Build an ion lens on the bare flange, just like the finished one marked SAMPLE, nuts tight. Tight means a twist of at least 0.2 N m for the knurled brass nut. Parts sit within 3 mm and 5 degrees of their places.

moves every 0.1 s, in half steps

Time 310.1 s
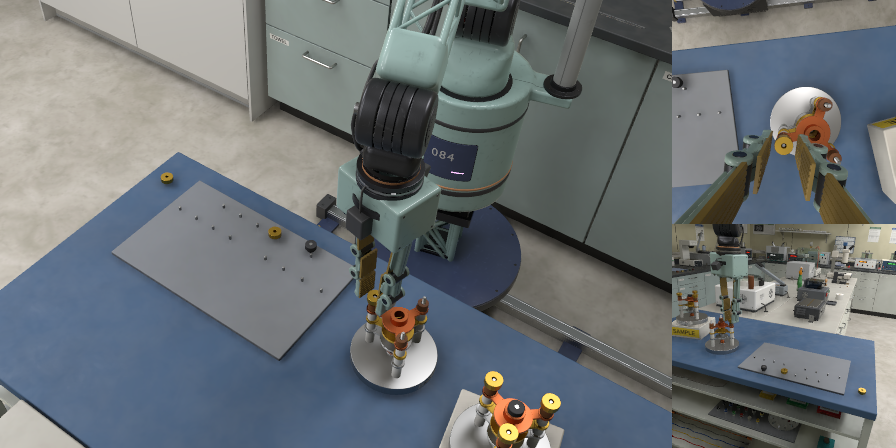C547 R532732435500600500573500431033e564590533

R500500500500528500500
R500502500500570500500
R500502500500582500500
R500502500500582500500
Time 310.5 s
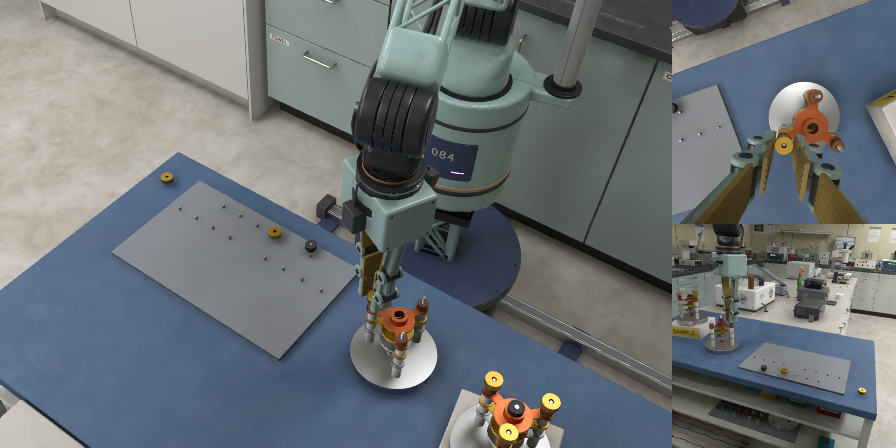C547 R532732435500600500542500409024e564590533

R500502500500580500500
R500502500500578500500
R500502500500578500500
R500502500500580500500
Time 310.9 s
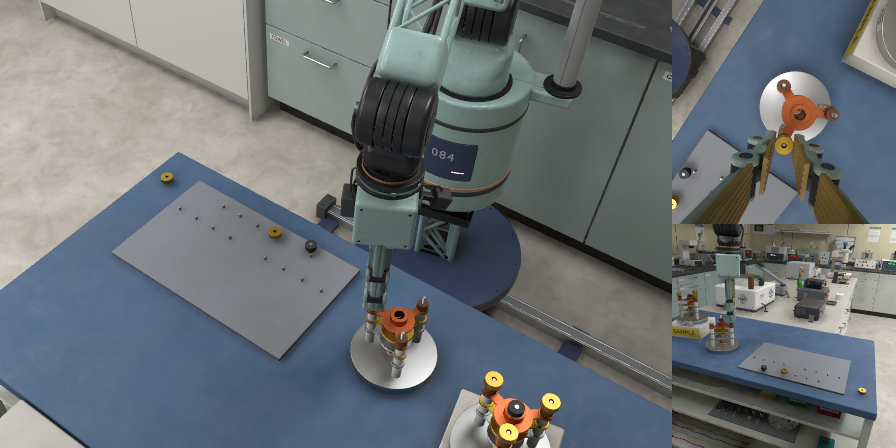C547 R532732435500600500482500402024e564590533

R500502500500580500500
R500502500500578500500
R500502500500580500500
R500502500500580500500
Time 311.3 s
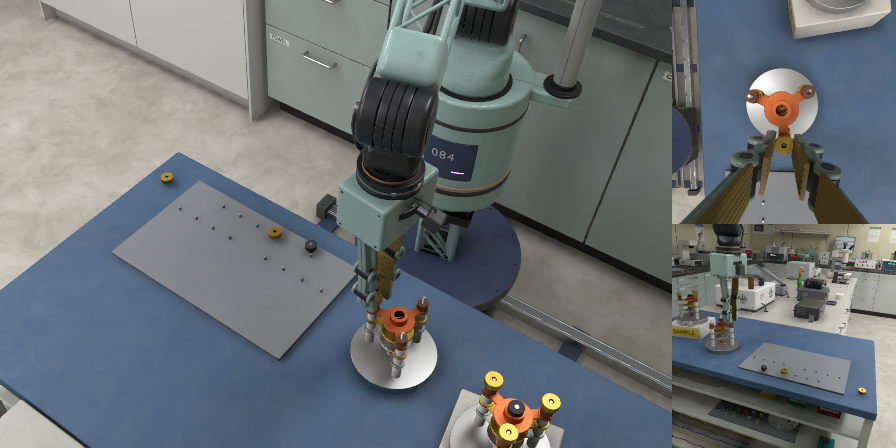C547 R532732435500600500429500429024e564590533

R500502500500580500500
R499502498500578500500
R499502498500578500500
R499502498500580500500
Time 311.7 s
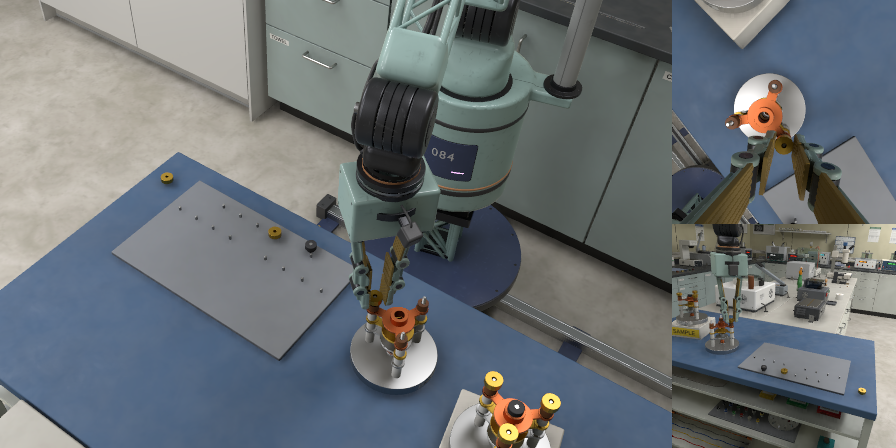C547 R532732435500600500402500482024e564590533

R499502498500580500500
R499502498500580500500
R499502498500580500500
R499502498500578500500
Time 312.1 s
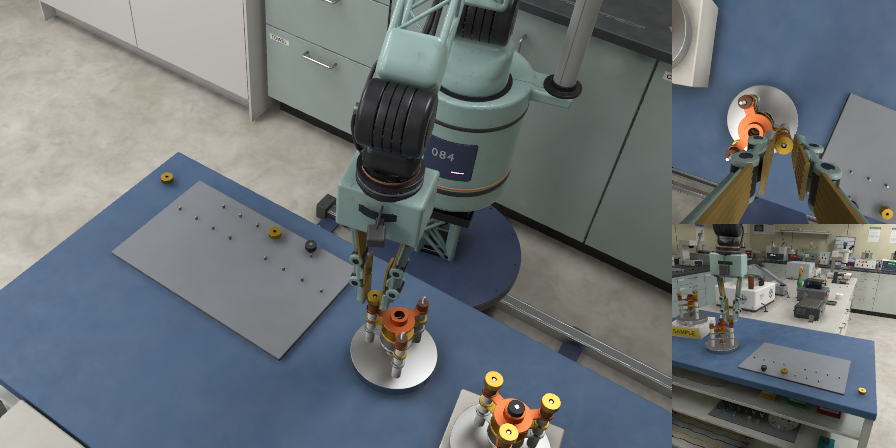C547 R532732435500600500409500542024e564590533

R499502498500578500500
R499502498500580500500
R499502498498580501500
R499502498498578501500
